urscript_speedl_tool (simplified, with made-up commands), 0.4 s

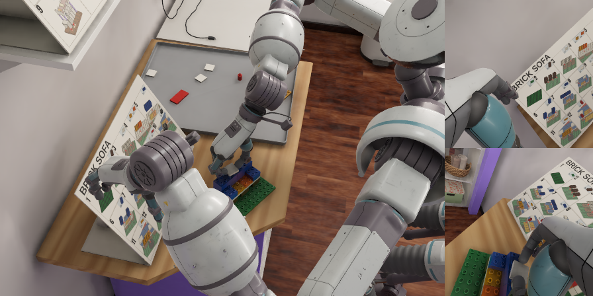R 27 1091 888, 0 100 0, -86 0 -51, 13, tips 25 34 134, 26 80 136, 9 56 79. L -189 881 630, 0 100 0, 87 0 -49, 119, tips 21 14 152, 30 -130 154, 6 -130 154. Base. Camera 1183, 0 75 66, 100 -1 0

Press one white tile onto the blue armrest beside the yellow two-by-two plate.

right: speedl(in_tool([0.094, 0.045, 0.029, 0.01, -0.01, -0.27]), a=5)
right: rq_move(255)
right: set_thumb([0.000, 0.000, 0.000])
right: set_index([0.000, 0.000, 0.000])
right: set_middle([0.000, 0.000, 0.000])
left: speedl(in_tool([0.000, 0.000, 0.000, 0.00, 0.00, 0.00]), a=5)
left: rq_move(0)
left: set_thumb([0.000, 0.000, 0.000])
left: set_index([0.000, 0.000, 0.000])
left: set_middle([0.000, 0.000, 0.000])
set_base([0.000, 0.000, 0.000])
